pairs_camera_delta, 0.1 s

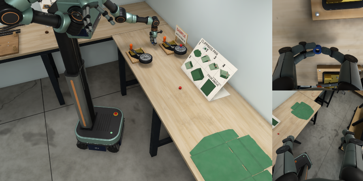R -153 -286 930, 46 87 17, -57 44 -70, 126, tips 0 -75 146, 12 74 147, -12 74 147. L 165 -450 2029, 0 68 74, 27 71 -65, 12, tips 0 17 129, 12 -12 131, -12 -13 131. Base. Camera 2032, 0 -70 -71

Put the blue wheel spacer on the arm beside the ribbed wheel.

R: position x=+0 y=+0 z=+0 | L: position x=-6 y=-15 z=-39 rotation rx=+0.0 ry=+0.9 rz=+0.9 grip=-12 thumb thumb_x=+0 thumb_y=-5 thumb_z=-2 index index_x=+0 index_y=+5 index_z=-3 middle middle_x=+0 middle_y=+7 middle_z=-3 | base forward=+0 left=+0 turn_left=+0.0
